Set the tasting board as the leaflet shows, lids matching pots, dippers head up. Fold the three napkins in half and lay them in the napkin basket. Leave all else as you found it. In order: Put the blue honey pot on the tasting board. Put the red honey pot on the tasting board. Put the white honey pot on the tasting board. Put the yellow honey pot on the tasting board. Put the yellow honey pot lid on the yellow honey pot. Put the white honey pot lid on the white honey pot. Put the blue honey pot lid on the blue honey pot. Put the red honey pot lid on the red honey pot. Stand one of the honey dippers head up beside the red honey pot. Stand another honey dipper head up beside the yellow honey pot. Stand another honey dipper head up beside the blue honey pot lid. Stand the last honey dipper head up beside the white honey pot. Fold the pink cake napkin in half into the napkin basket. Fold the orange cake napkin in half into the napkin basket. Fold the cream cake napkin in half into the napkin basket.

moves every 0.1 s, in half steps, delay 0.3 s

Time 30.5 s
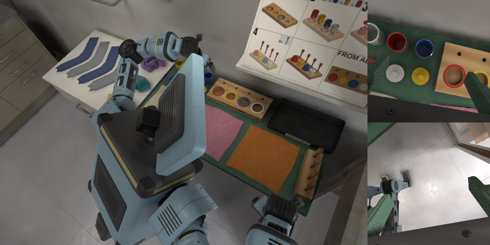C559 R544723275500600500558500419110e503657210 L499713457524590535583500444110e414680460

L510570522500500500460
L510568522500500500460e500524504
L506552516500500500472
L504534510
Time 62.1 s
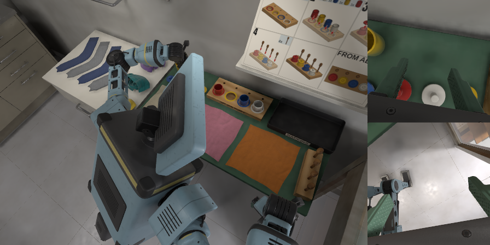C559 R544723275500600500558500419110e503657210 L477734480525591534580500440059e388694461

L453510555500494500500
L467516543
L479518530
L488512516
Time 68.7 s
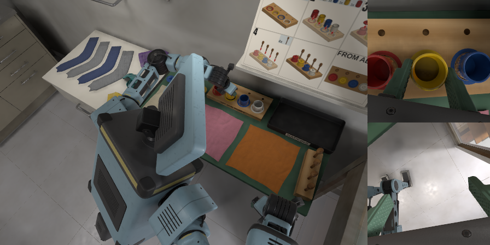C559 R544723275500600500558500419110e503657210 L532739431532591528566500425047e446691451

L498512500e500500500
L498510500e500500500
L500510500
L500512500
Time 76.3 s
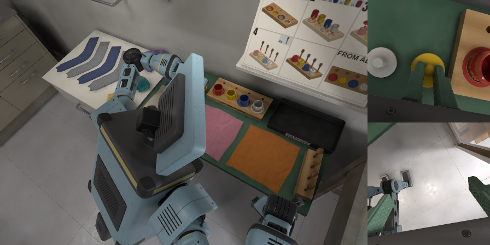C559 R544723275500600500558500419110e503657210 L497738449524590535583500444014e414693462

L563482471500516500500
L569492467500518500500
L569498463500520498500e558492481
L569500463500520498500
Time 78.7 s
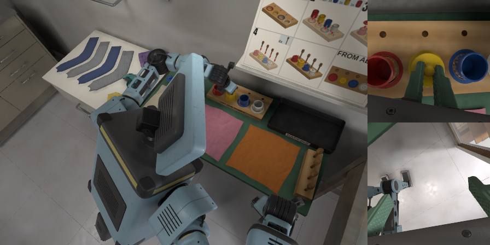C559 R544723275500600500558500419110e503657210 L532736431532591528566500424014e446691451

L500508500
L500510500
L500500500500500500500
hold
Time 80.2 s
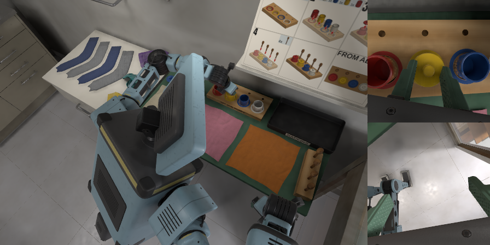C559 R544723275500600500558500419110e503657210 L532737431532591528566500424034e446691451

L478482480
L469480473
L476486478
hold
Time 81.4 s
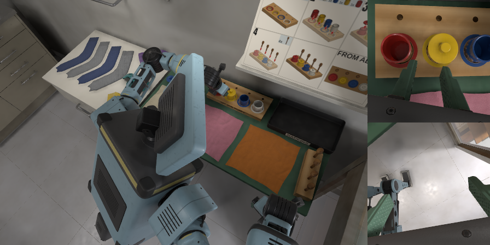C559 R544724275500600500558500419110e503657210 L517733429531590530569500428034e437689455

L423518558498486502500
L425522562500488502500
L427522562500488500500e408508512
L427522562500488500500
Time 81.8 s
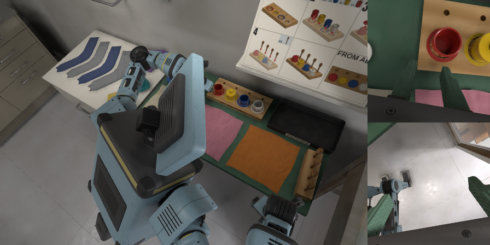C559 R544723275500600500558500419110e503657210 L497736441527591533578500437034e419692461

L435524555500490500500
L449526547500494502500
L463524539
L475520529
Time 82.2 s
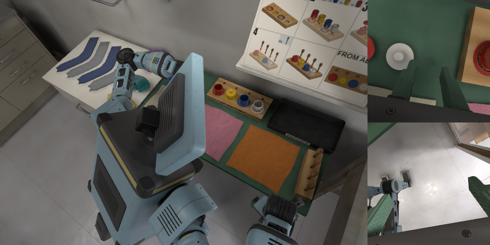C559 R544723275500600500558500419110e503657210 L484741453525591534582499443034e400695463

L488512514
hold
L500500500
L500500500
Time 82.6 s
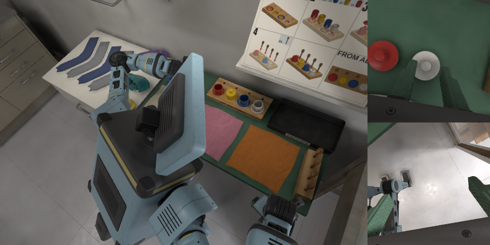C559 R544723275500600500558500419110e503657210 L478745459523591535583500444034e392697462

L500502502
L502510504
L502522504
L502528502
L502526502
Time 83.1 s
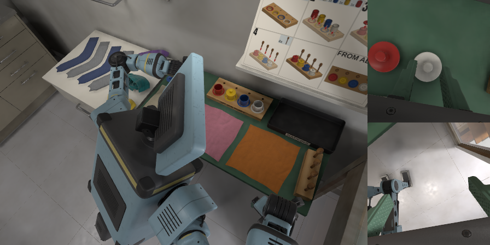C559 R544723275500600500558500419110e503657210 L478746459523591535583500444034e392697462

L502516502
L500506500
hold
L500498500500500498495
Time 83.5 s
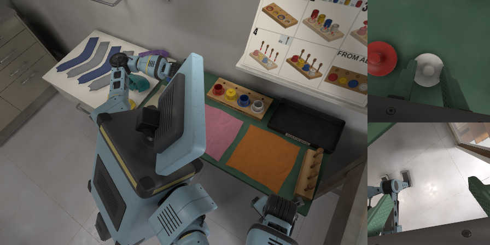C559 R544723275500600500558500419110e503657210 L479751460523591535583500444034e392699462

L500500500
L500500500500500500495
hold
L500500500500500500495
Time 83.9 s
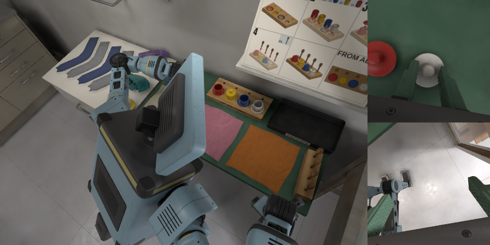C559 R544723275500600500558500419110e503657210 L479751460524591535583500444029e392699462

hold
L500500500500500500495
hold
L500500500500500500495
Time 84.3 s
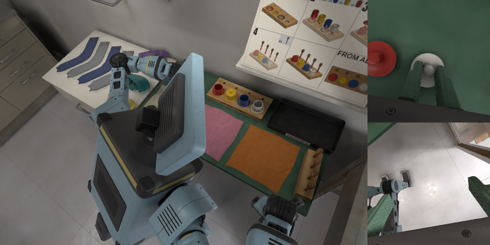C559 R544723275500600500558500419110e503657210 L478751460524591535583500444019e392699462

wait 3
L500480498500500500505
L504460494
L511448474e524476502
L523450454e544474503
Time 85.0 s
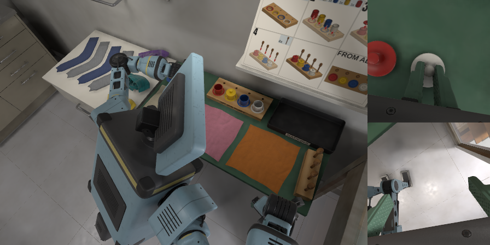C559 R544723275500600500558500419110e503657210 L478749460524591535583500444014e392699462

L535458441500504500500e558480503
L545468437500508500500e568482501
L551478437500514500500e572480497
L557482437500516500500
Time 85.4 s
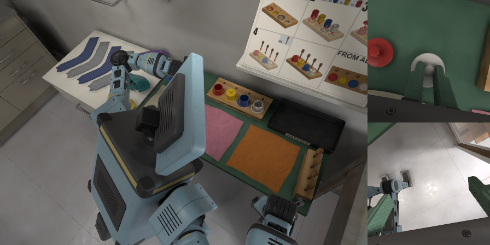C559 R544724275500600500558499419110e503657210 L482740453524591535582500443014e400694463

L559486437500516500500
L559488439500516500500
L563492443500516500500
L569496449500514500500
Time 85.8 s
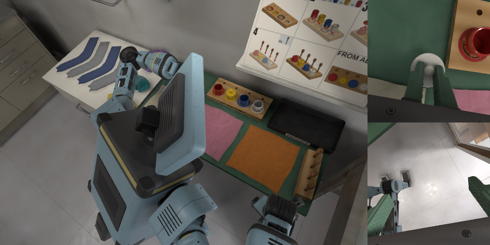C559 R544723275500600500558499419110e503657210 L493735439527591532576500436014e416691462

L571498451500512500500e575488474
L571500451500512500500
L569498451500514498500
L569498451500514498500
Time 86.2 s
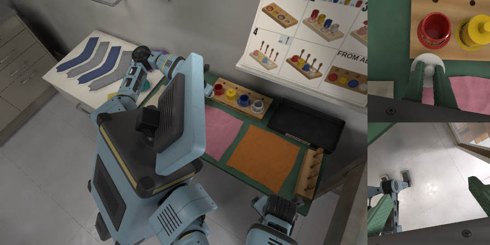C559 R544723275500600499558499419110e503657210 L507734427530591529569500428014e433689457

L569498451500512498500
L569500449500512500500e561494461
L571498449500514500500
L573498452500514500500
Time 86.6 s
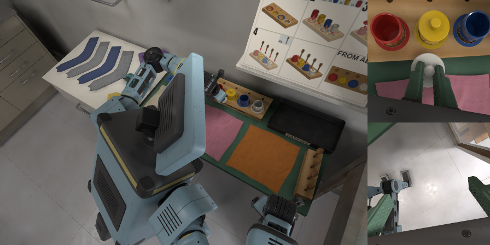C559 R544723275500600499558499419110e503657210 L522734417533591526562500421014e447689450

L575500462500512500500
L579500472500512498500
L580498484500512498500
L578498494500512498500
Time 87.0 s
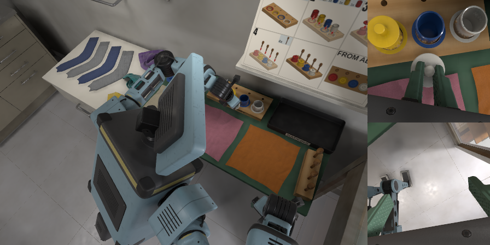C559 R544723275500600500558499419110e503657210 L538734406535591523554500416014e460689440

L566500513e531498463
L555502529
L541500533
L529500525
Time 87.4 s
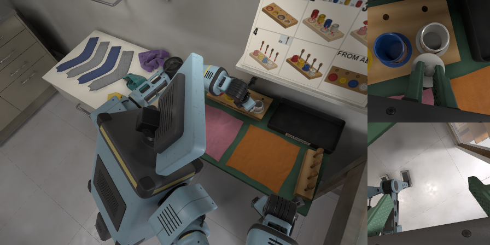C559 R544723275500600500558499419110e503657210 L555734403537591519547500412014e469690430

L516498512
hold
hold
hold
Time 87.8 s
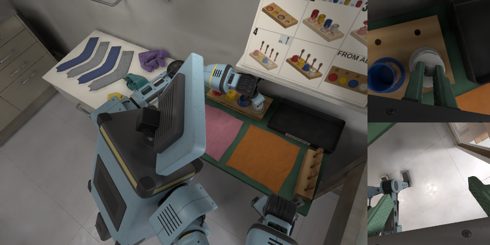C559 R544723275500600500558499419110e503657210 L563734409537591519547500412014e471690427

hold
L500502500
L500504502
L500508502
L500508502
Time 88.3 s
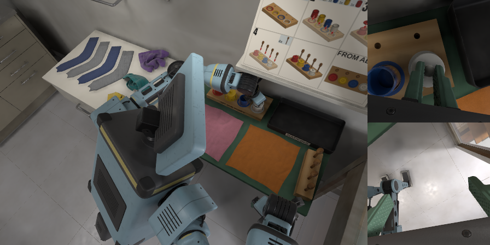C559 R544723275500600500558500419110e503657210 L563734409538591520547500412014e471690427

L500508500
L500508500
L500508500
L500508500
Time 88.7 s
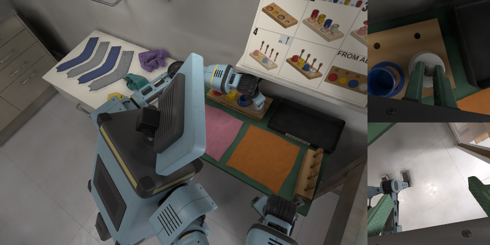C559 R544723275500600500558500419110e503657210 L563736410538591520547500412014e471691427

L500508500
L500508500
L500508500
L500510500
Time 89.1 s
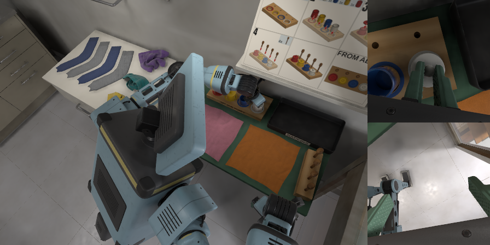C559 R544723275500600500558500419110e503657210 L563737410538591520547500412014e471692427

L500500500
hold
hold
hold
hold
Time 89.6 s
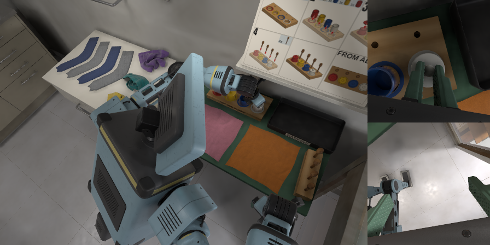C559 R544724275500600500558500419110e503657210 L563737410538591519547500412014e471692427

hold
L500500500500500500520
hold
hold
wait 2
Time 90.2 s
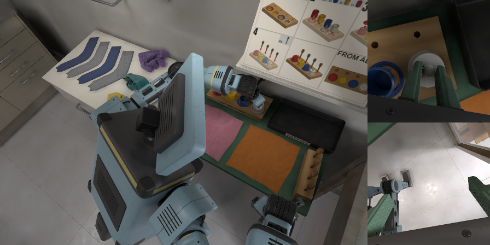C559 R544723275500600500558500419110e503657210 L563737410538591520547500412034e471692427

L494494496
L484488492
L472482487
L464480481
L474488485
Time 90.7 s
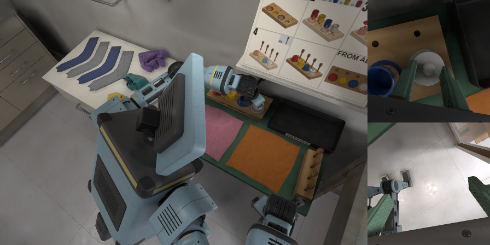C559 R544723275500600500558500419110e503657210 L562736409538591520547500412034e471692428

hold
L500502500500500502500
hold
hold
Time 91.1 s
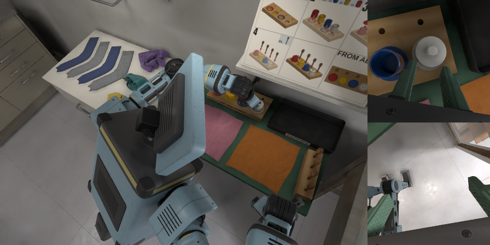C559 R544723275500600500558500419110e503657210 L556733406538590520547500412034e468690431

L478500502500498500500
L452500507500494500500
L428500515500490500500
L414502522500488500500e447494553
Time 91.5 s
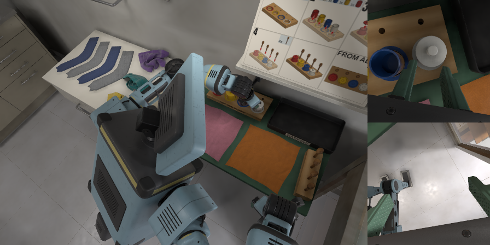C559 R544724274500600500558500419110e503657210 L555734406537591520547500412034e468690432

L411502536500486500500e439494555
L415502548500486500500e431494555
L417502554500486500500
L417502556500486502500
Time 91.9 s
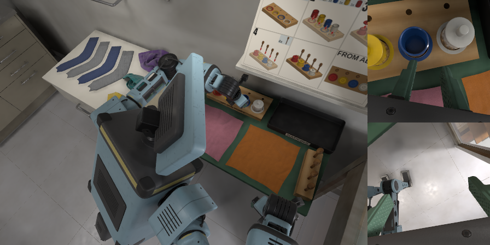C559 R544723275500600500558500419110e503657210 L538734411536590523554500416034e457690443

L417502554498486502500
L417500554498486500500
L417502554500486500500
L417502554500486502500e417498530
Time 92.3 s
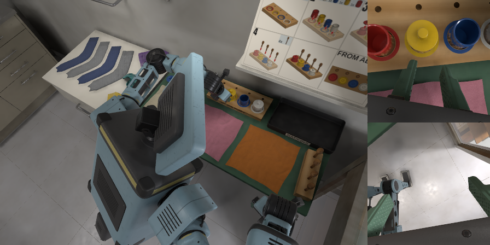C559 R544724275500600500558500419110e503656210 L520734422533590527563500422034e441690454

L419502554500486502500
L419504556500488502500
L421508558500490500500
L423510560500492500500
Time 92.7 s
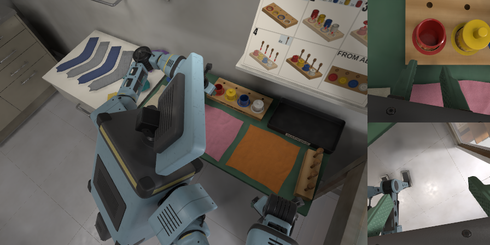C559 R544724275500600500558500419110e503657210 L502734434530591530571500429034e422691460

L423510560500492502500
L423510558500492502500e402506498
L423512560500492500500e402504490
L423510560500492500500
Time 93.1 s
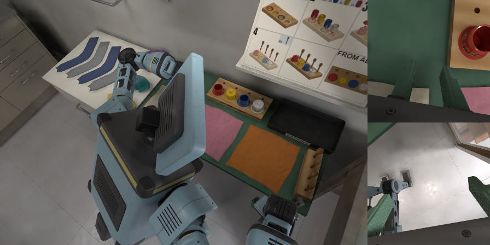C559 R544723275500600500558500419110e503657210 L485736447528591532575500434034e401694463

L421510560500492500500
L423510558500492500500
L423512560500490502500
L425512560500492500500
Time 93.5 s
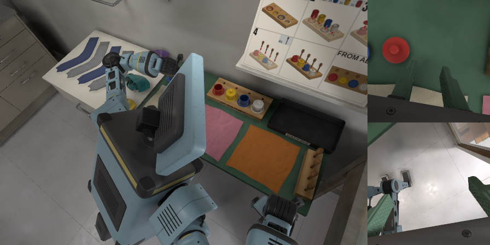C559 R544723275500600500558500419110e503657210 L468738459526590533579500438034e380696460

L433516553500494500500
L445518547500496500500
L463520537
L477518526
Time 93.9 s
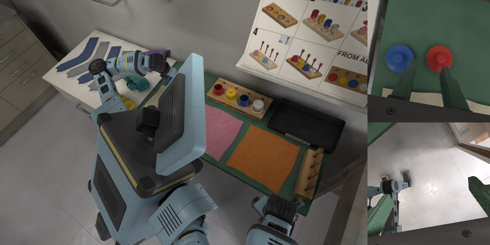C559 R544723275500600500558500419110e503657210 L452741472524591535582500443034e363698453

L486512514
hold
hold
hold
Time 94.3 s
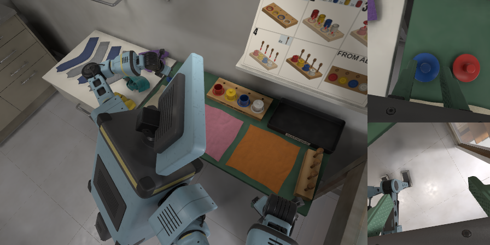C559 R544723275500600500558500419110e503657210 L446744478524591535583500444034e357699449

L502512502
L502522502
L502528500
L502526500
hold
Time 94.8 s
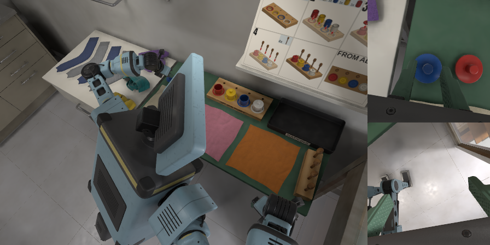C559 R544723275500600500558500419110e503657210 L446746478524591535583500444034e357699449

L500504500
hold
L500500500500500500495
hold
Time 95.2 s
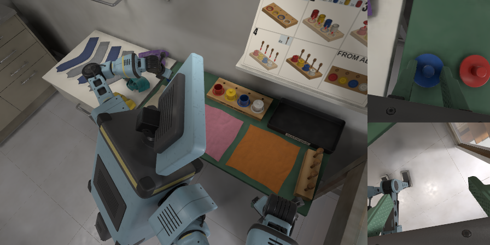C559 R544723275500600500558500419110e503657210 L447750478524590535583500444034e358699450

L500500500500500500495
hold
L500500500500500500495
hold
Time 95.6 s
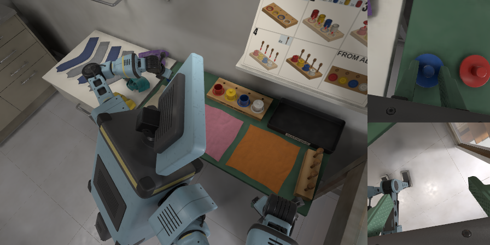C559 R544723275500600500558500419110e503657210 L447750478524590535583500444025e358699450

L500500500500500500495
hold
L500500500500500500495
hold
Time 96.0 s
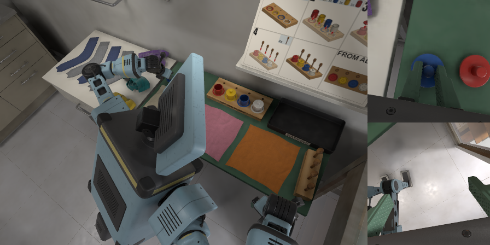C559 R544723275500600500558500419110e503657210 L447750478524590535583500444015e358699450

L500500500500500500496
L500500500500500500505
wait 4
L500482498
L504462494
L522456478
L539462459
L551470447
